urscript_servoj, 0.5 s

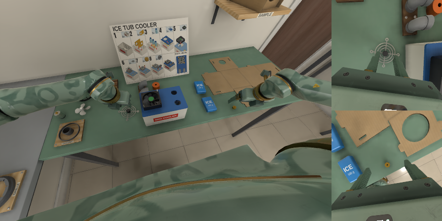R joints 109 103 -123 128 -143 71 35, 354 -472 66, 32 -11 -94, -34 -94 0, 94. L joints 88 32 -97 108 -143 85 37, 495 88 71, 28 -11 -95, -34 -94 1, 38. Torso joints 298. Base. Camera 148 -19 518, 50 -15 -85, -28 -96 0
servoj([1.8952, 1.7956, -2.1441, 2.2261, -2.4877, 1.2425, 0.6023]) # right
rq_move(37) # right
servoj([1.5393, 0.5598, -1.6970, 1.8920, -2.4904, 1.4786, 0.6469]) # left
rq_move(167) # left
set_torso([0.298])
set_base([0.000, 0.000, 0.0000])

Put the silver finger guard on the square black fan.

servoj([1.8961, 1.7963, -2.1436, 2.2273, -2.4883, 1.2439, 0.6014]) # right
servoj([1.4986, 0.5467, -1.7149, 1.8549, -2.5204, 1.4429, 0.6466]) # left
set_base([0.000, 0.000, 0.0002])
